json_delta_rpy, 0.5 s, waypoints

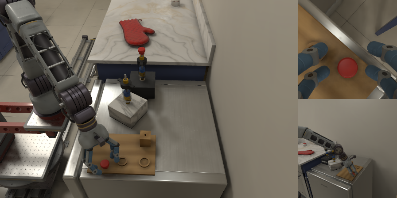R 708 -417 48, 29 -33 -90, -73 -68 1, 52, tips 19 -33 147, 18 35 147, -18 34 146, -18 -34 147. Base. Camera 872 -805 746, -3 71 -70, 100 4 0

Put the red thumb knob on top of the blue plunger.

{"arm": {"position": {"x": 2.1, "y": -2.9, "z": -7.0}, "rotation": {"roll": -0.1, "pitch": 0.0, "yaw": 0.0}, "grip": 0.19, "thumb": {"thumb_x": 0.0, "thumb_y": 13.3, "thumb_z": -1.0}, "index": {"index_x": 0.0, "index_y": -15.5, "index_z": -1.0}, "middle": {"middle_x": 0.0, "middle_y": -14.1, "middle_z": -1.0}, "ring": {"ring_x": 0.0, "ring_y": 14.0, "ring_z": -1.0}}, "base": {"forward": 0.0, "left": 0.2, "turn_left": 0.0}}
